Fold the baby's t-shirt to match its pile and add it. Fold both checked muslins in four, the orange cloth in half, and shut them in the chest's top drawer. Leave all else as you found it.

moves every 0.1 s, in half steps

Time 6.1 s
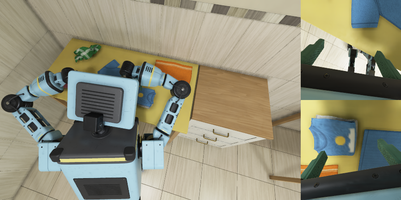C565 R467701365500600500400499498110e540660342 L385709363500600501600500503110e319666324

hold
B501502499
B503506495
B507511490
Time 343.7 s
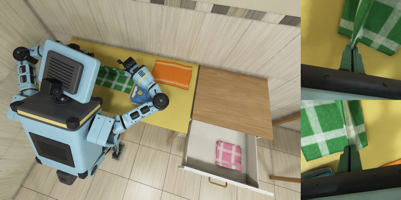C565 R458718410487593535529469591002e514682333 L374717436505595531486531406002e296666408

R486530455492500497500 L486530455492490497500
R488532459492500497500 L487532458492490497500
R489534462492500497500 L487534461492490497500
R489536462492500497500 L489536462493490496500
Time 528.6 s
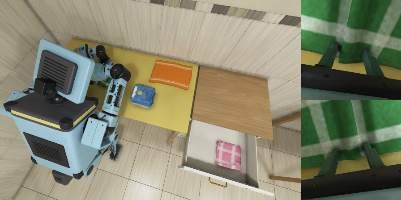C565 R390740405512596527590500457054e454664372 L406740439500600500409500542054e334684412

R500502500500500500492 L500506500499500502492
hold
hold
hold
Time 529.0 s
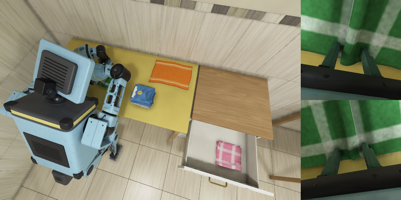C565 R390740405512596527590500457046e454664372 L406740439500600500409500542046e335684412

R502502501498498499492 L500506500498500499492
hold
R500502500500500500500 L500506500500500500500
hold
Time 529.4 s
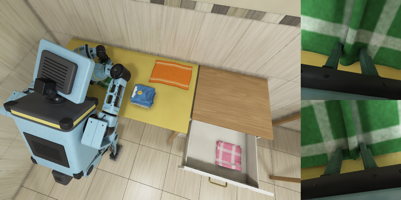C565 R390740405512596527591500458038e454664372 L407740439500600500409500542038e335684412

hold
R500502500500500500492 L500506500500500500492
hold
hold
hold
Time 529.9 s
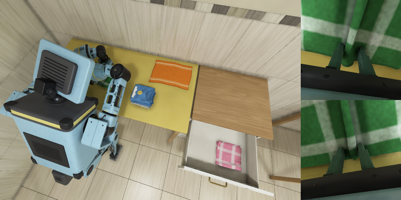C565 R390740405512595527591500457030e454664372 L407740439500600501409500542030e334684412

R502502501500500500492 L499506502497500501490
L499506502497500501490
L500506500500500500500
hold
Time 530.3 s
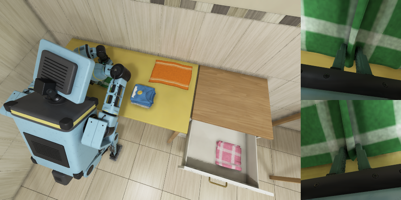C565 R390740405512595527590500457022e454664372 L407740439500600500409500542021e335684412

hold
hold
R500502500498500499490 L500506500500500500493
R500502500498500499490
R500502500500500500500
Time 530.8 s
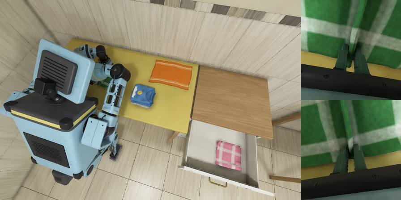C565 R390740405513596527590500457013e454664373 L407740439500600501409500542014e334684412

hold
R502504501500500500493 L500506500497500501493
R502504501500500500493 L500506500497500501493
L500506500500500500495
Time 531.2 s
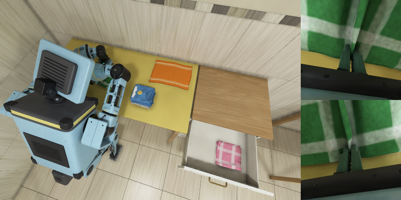C565 R390740405513595527590500457004e454664372 L406740439500600500409500542005e335684412

hold
hold
hold
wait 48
R500480500 L500482500
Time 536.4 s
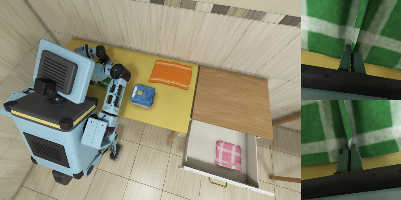C565 R390740405513596527590500457004e454664372 L406740439500600500409500542004e334684412

R500458500e501472491 L500458500e503472499
R500446500e503466488 L500444500e502464497
R499446497e503470488 L501444498
R499448497 L500446500
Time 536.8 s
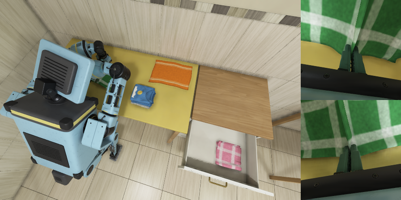C565 R390728405512595527590500457004e455658370 L406728439500600500409500542004e335678411

R499448497 L498448499
R499448497 L498446499
R500446496498498499500 L499444497500498500500
R503442492498494499500 L497442498500494500500
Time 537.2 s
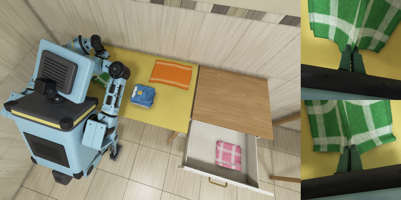C565 R390717404513596527591500459004e456653367 L406716439500600500409500541004e335673410

R507442490500490500500 L495442497500490500500e498464492
R508444488500488500500 L493444496500488500500
R508450488500486500500 L491450496499486502500
R509460489499484502500 L491460496499484502500
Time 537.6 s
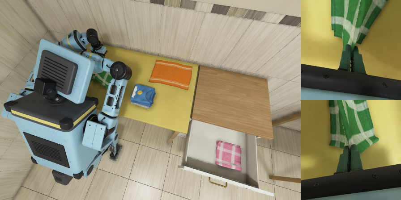C565 R392705402509595528595500468004e459648364 L404704438500600500405500532004e335666409

R510466488498482499500 L491468496502482501500
R513472487498480499500 L488474497502480501500
R513476487500478500500 L486474496500478500500
R515480488500476500500 L483478496500476500500
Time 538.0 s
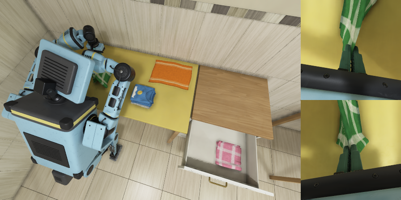C565 R395699399505595529599500483004e465647361 L402698436500600500401500517004e333663408

R518480488500474500500 L482480495500472500500
R519482489497470501500 L480482494500468500500e477482499
R521484490497468501500 L479482491500468500500
R523486491500468500500 L478484490500468500500
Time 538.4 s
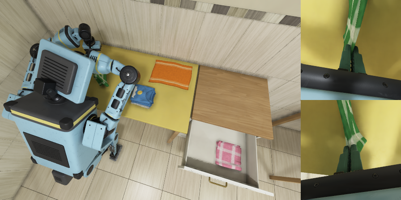C565 R399695397498596529600500506004e472648357 L397694434501600500400501494004e328659408

R523486494500468500500e534508481 L478488490499466502500
R522488495500468500500 L479488489499466502500
R520490494500468500500 L479490489500468500500
R519492496498470499500 L480492487500470500500
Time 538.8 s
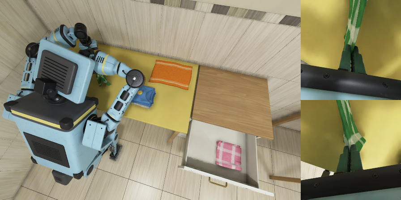C565 R404692395491595528595500531004e480651354 L393692432501600500405501470004e322658408

R518494498498472499500 L481494485499470502500
R517496499500472500500 L481494485499470502500
R519496500500472500500 L482494484502472501500e476486496
R517496499498472499500 L482496484502472501500e479484496
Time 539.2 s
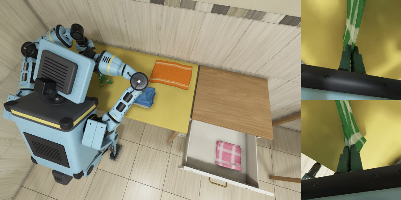C565 R408691396485595526586500550004e485655352 L389690428500600500413500450004e317656408

R516496501498472499500 L485496483500472500500
R517496504500472500500 L485496483500470500500
R517496504499472502500 L484496480500470500500
R515496503498472499500 L484496480499472502500
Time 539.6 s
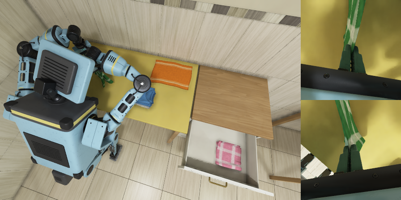C565 R411690396480596521573500568004e488659351 L386690424501600500427501432004e313654408

R514496504498472499500 L484496480499472502500
R515496507500472500500 L487498480499470502500
R515498507500472500500 L488498478500470500500e483486494
R513498506500472500500 L488498478500472500500
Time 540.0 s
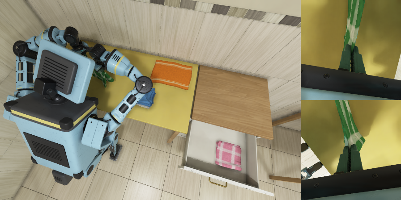C565 R414690398476595517557500582004e490662351 L383689419501600500443501418004e309652407

R512498508500472500500 L488498478500472500500
R511500509498472499500 L488498478499470502500
R511498509498472499500 L489498476501470503500
R511498509500472500500e498504503 L490500475501472503500
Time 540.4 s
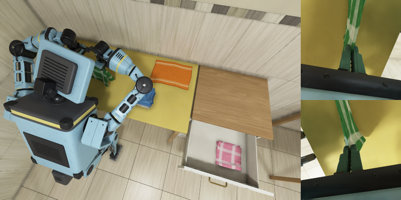C565 R416689400472595511538500593004e490665352 L381688414500600500462500407004e306650406

R509500508501474498500 L491500477499474502500
R506500506499484497500 L494500487500482500500
R503500502498494499500
hold
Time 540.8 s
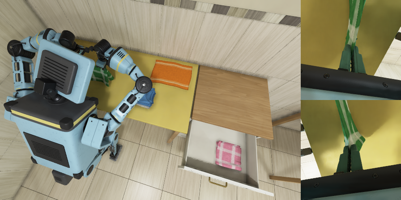C565 R417689401471595508527500596004e489665353 L381688411501600500472501404004e305649405

hold
hold
hold
hold
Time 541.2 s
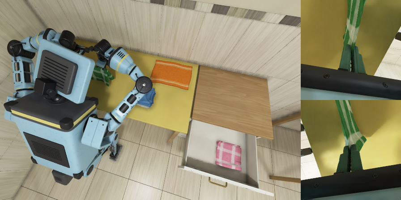C565 R417689401471595508527500596004e489665353 L381688411501600500472501404004e305649405

hold
hold
hold
hold
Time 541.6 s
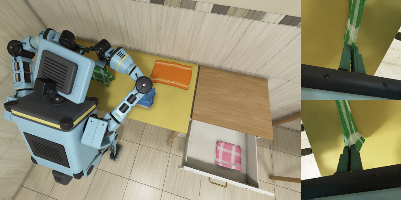C565 R417689401471595508527500596004e489665353 L381688411501600500472501404004e305649405

hold
hold
hold
hold
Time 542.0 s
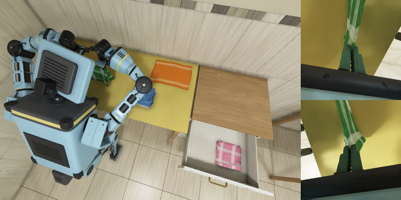C565 R417689401471595508527500596004e489665353 L381688411501600500472501404004e305649405

hold
hold
hold
B499499500
B496496500
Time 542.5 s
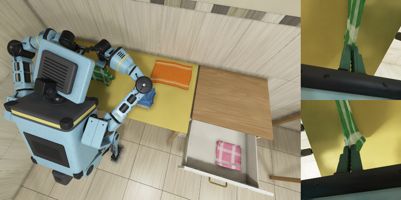C565 R417689400471595508527501596004e489665352 L381688411501600500472500404004e305649405

R503500499 B491492500
B486488500
B480484500
B476480500
